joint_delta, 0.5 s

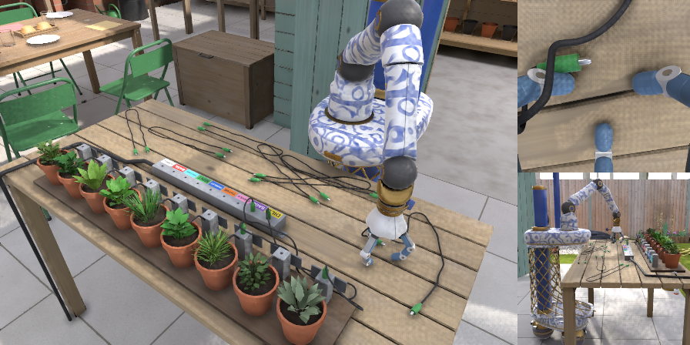R joints -39 49 -3 99 4 31 -13, 442 292 6, 0 1 -100, 68 73 1, 57, tips 0 -36 137, 31 17 137, -33 19 138. Torso joints 560. Base. Camera 1145 458 736, -64 -49 -58, -60 80 -1

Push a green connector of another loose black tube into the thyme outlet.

R505454502555498490495499t500500500i501500500m501499500 B500500500
